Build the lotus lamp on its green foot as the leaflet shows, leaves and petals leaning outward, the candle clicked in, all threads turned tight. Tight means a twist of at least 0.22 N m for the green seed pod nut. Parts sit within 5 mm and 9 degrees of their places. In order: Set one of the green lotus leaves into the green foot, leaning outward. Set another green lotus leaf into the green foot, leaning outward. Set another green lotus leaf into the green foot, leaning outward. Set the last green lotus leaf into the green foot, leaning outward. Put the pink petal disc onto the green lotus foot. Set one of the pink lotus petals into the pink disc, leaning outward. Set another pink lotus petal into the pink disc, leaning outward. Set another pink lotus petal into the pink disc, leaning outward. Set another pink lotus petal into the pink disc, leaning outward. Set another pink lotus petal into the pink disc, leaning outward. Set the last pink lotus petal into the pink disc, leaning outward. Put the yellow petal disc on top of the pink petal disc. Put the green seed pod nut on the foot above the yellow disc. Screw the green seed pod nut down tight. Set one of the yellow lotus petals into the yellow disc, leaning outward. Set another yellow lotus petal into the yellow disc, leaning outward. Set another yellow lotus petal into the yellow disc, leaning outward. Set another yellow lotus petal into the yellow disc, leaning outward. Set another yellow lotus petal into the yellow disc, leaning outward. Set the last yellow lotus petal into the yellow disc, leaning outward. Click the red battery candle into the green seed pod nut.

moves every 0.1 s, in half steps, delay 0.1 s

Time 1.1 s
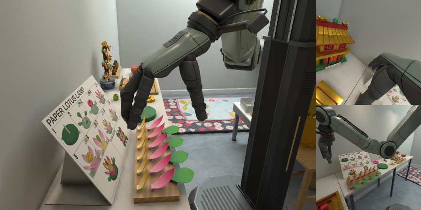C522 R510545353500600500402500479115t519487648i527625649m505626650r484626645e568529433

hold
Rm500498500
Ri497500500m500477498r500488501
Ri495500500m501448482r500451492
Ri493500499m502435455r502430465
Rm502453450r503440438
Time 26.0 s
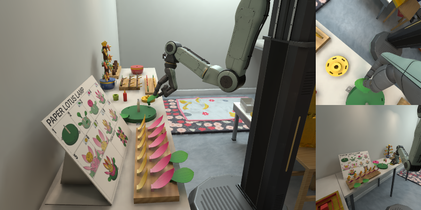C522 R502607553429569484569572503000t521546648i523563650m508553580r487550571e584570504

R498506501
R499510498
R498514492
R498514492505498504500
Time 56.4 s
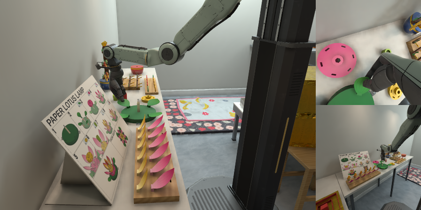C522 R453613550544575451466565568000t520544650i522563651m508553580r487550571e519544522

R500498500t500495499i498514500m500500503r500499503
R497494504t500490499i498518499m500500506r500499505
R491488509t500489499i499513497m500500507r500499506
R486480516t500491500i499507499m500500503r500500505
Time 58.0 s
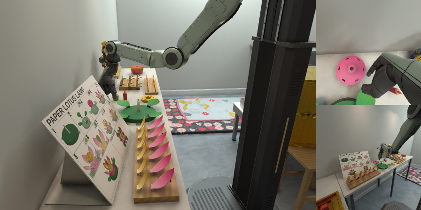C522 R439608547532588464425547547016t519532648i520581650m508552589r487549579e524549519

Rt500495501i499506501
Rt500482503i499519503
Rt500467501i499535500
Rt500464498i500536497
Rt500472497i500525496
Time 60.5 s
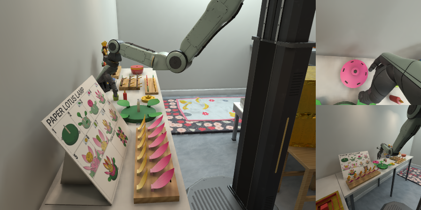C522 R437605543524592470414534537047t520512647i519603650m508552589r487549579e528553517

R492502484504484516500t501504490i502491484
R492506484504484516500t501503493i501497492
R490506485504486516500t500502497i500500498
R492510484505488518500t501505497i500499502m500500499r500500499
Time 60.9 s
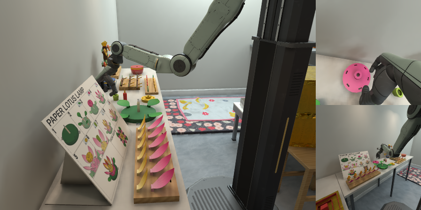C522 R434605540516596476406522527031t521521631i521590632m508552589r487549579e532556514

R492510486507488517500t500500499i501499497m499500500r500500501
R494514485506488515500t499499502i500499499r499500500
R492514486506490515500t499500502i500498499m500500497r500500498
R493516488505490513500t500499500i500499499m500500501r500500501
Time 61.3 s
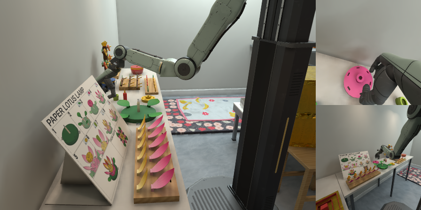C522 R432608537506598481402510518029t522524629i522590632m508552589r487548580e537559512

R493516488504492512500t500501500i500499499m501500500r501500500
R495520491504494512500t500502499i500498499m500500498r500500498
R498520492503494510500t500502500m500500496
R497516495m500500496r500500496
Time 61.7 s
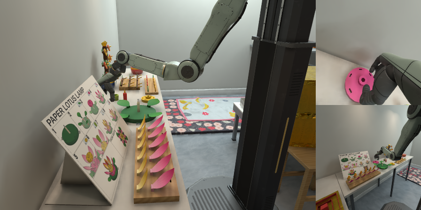C522 R430612534498599485401500512028t521524630i522589631m508553588r487549579e541561509

R498514496501500502500t501499499i500501499m500500503r500500503
R499512498t501498499i500502499
R499508498m500500504
hold
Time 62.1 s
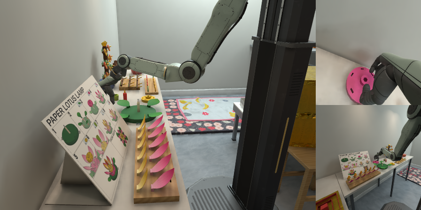C522 R430615534496599486401498511027t522524629i522588630m508552588r487548579e541562509

hold
hold
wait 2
R499516498t500503500i500497500
R498532496t500505500i500495500
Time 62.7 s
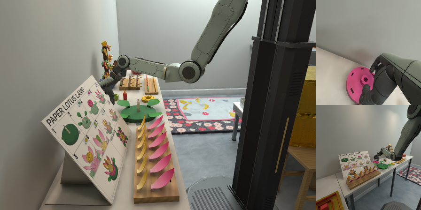C522 R429615533496599486401497511028t522523629i522589630m508552589r487549580e541562509

R500534496
R500526496501500502500t500504500i501495500
R501516497i501495500
Rt500502500i501495500
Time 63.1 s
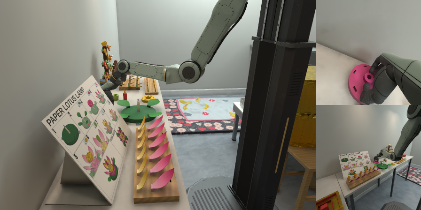C522 R429622533496599486401497511021t522528629i523584630m508552589r487549580e541562509

Rt500502500i500501500
Rt500503500
hold
Rt500499500i500497499r500500499
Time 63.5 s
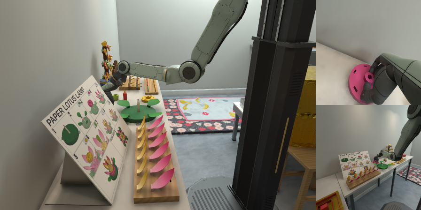C522 R429622533495599486401497511018t522531628i523583630m508552589r487549580e541562509

Rt500502499i500493498m500500497r500500497
Rt500504499i501491498m500500496r500500496
Rt500506499
R500500500t501506499i501493498m500500496r500500497
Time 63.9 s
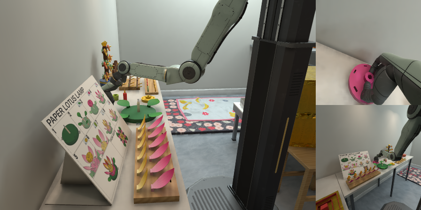C522 R429622533496599486401497511016t522532627i523580630m508552587r487549577e541562508

R500492500t501507499m500500496r500500497
R500480500t501506499i501494498m500500496r500500497
R500458500t500503499i500496499m500500496r500500497
R502438499500498500500i500497499m500500496r500501497
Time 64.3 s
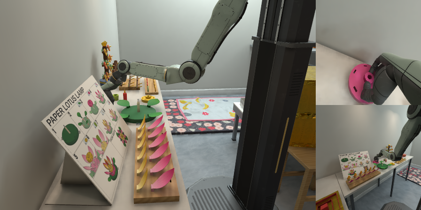C522 R429621533496599486401497511015t522532629i523580630m508553582r487549574e542562508

R515428499501494497500r500501497
R532426496500488496500i501495498m500501498
R560434493497478495500t500504498m500501498r500501498
R584444492494468494500t500505498i501494498
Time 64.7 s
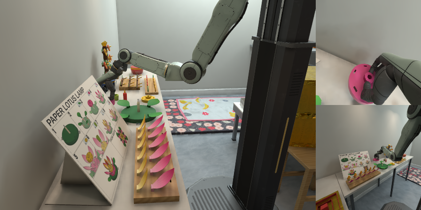C522 R433606532497599487400498506016t522532629i523581631m508553578r487550570e543562508

R600456492495460496500t500506498i501493498r499501498
R608466490496456497500i501492497r499501498
R612476488497452499500t501507498m500500499
R609486487498448501500
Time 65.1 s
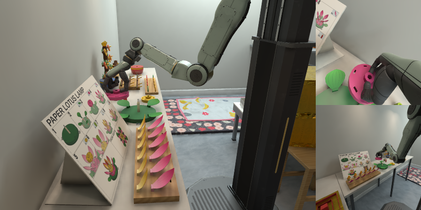C522 R454596530503599485402500479016t522532628i523580631m508554577r486551568e552565509

R598502489499452503500
R581514491499460503500
R551518493500474500500
R521518498499486498500
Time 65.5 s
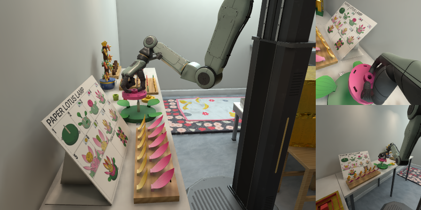C522 R475595528504599487415497447016t522532628i523580631m508554576r486551567e561568507

R506512499
hold
hold
hold
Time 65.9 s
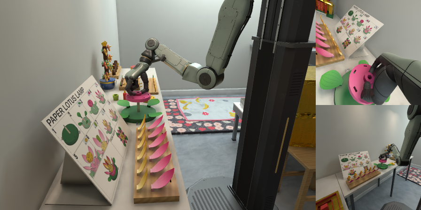C522 R478598527506599487418497442016t522532628i523580631m508554576r486551567e562568507

hold
R500502500502502499500
R499504498504502498500
R499514498
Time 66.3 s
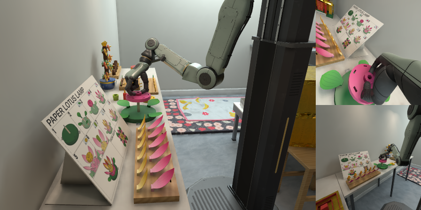C522 R478598527506599487418498443016t522532628i523580631m508554576r486551567e562568507

R500524500
R500532500
R500536500501502502500
R500540500
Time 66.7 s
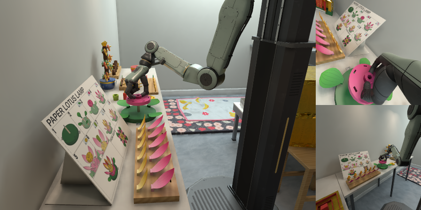C522 R478603527507599488418499443016t522532628i523580631m508554576r486551567e563569506

R500542500
R500542500
R502538499
R502528499
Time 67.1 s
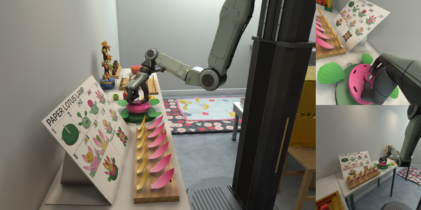C522 R478612527506599488417498444016t522532628i523580630m508554576r486551567e564569504

R500518500
R502508499
hold
R500500500
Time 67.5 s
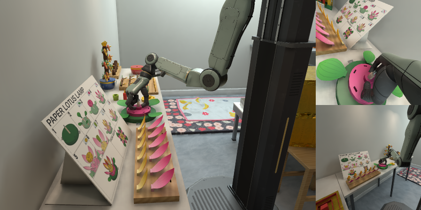C522 R478617527506599488417498444016t522532628i523580630m508554576r486551567e565569504

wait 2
Rt500505498i501495498
R500498500t500502499i500498499
Rt500499500i500501500
hold
R500498500t500498500
Ri500501500
Rt500496500i499503499
R500498500t500494500i499506500m500499504r500499504
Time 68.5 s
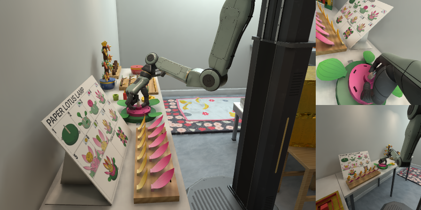C522 R478617527506599489417498444019t522530629i523582631m508554576r486551567e565569504

R500490500t500496500m500498508r500499506
R500478500i500502500m500498509r500499507
R500464500m500500507r500499507
R500450500m500501506r501499506
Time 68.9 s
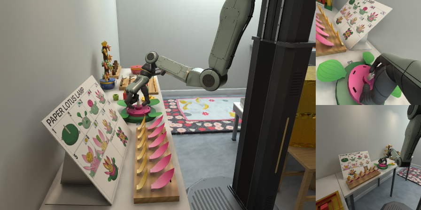C522 R478614527506599489417498444025t522525629i522587631m508551583r486550573e565569504

R500436500r501499505
R500432500
R500442500m500500501
R500458500
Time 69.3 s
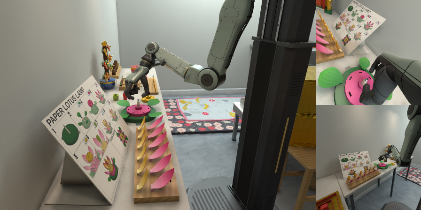C522 R478601527505599489417498444025t522525629i522587630m508552589r487549579e563569505

R500478500
hold
hold
hold
Rt500498504i500504506m499500505
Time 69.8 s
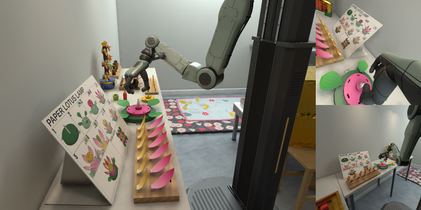C522 R478595527506599489417498444025t522525629i522587630m508552589r487549580e562568507

Rt500488515i501516517m499504525
Rt500476520i503529519m498529550
Rt499467514i506530511m500557552
Rt499474504i506517503m501567533
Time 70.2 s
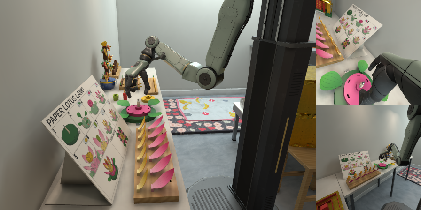C522 R478596527506599489417498444062t522508647i524612650m506566629r487549580e561568507

Rt498486499i505505500m502540512
Rt498495499i503503500m501522501
Ri502503499
hold
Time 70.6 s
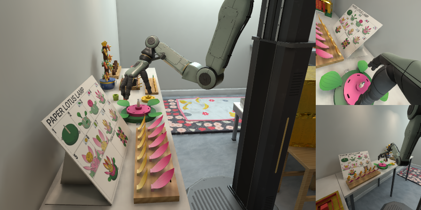C522 R478596527506599489417498444115t520488648i530624650m508622651r487549580e561568507

Rt500499500
R500496500
R500488500e498488501
R500476500e500474500
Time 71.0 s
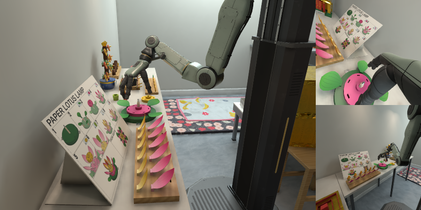C522 R478595527506599489417498444115t519487647i531623650m508625650r487549580e561568507

R500466500e500464500
R502458499e498460501
R499448498e496458502
R499450498e496458502
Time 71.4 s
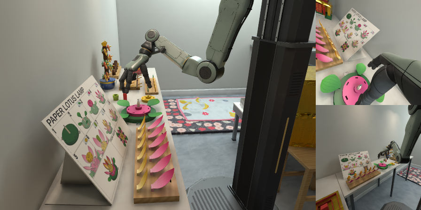C522 R478586527506599489417498444115t520487647i531623650m508625650r487549580e561561507

R500458500e498460501
R500464500e500460500
R500462500e500460500
R502458499e498460501
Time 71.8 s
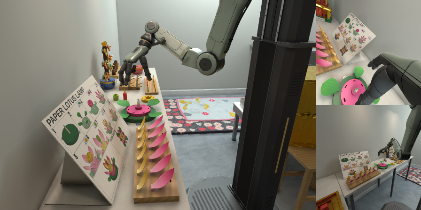C522 R478577527506599489417498444115t520487647i531623650m508625650r487549580e561552507

R502460499e500460500
R500462500e500460500
R500460500e498460501
R500460500e498460501
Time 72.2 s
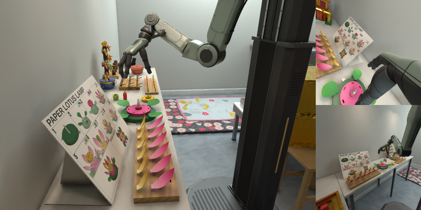C522 R478568527506599489417498444115t520487647i531623650m508625650r487549580e561543507

R500460500e498460501
R500462500e500460500
R500462500e500460500
R500462500e500460500
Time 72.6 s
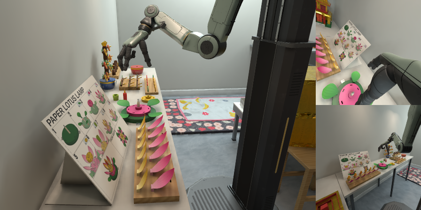C522 R478559527506599489417498444115t520487647i531623650m508625650r487549580e561535507

R500460500e498460501
R500462500e500460500
R500470500e502460499
R502482499e504470498
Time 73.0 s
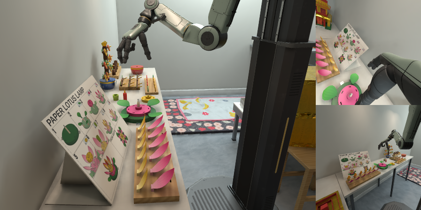C522 R478551527506599489417498444115t520487647i531623650m508625650r487549580e561526507

hold
R500500500
hold
hold
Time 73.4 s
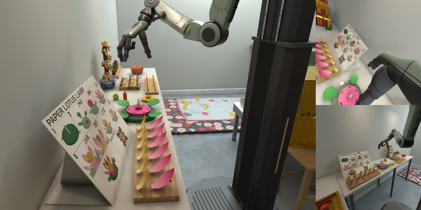C522 R478550527506599489417498444115t520487647i531623650m508625650r487549580e562522506

hold
R503502489502494499500t500504501i500499500m500498500
R506508474504486500500t500507501i500495500m500495500
R514514454507476501500t500510501i500493500m500492500
R520520440509466500500t500511501i501494499m500490500
